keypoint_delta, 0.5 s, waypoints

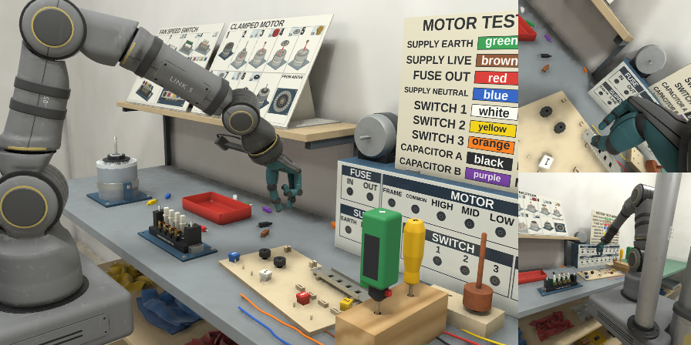R 48 284 922, 1 100 -2, 79 0 61, 5, tips 12 27 105, 13 52 105, 6 36 62. Base. Camera 442, 0 23 97, 100 0 0

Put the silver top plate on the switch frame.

R504505495495500500503500505t500498500i500502501m500500501 B500500500
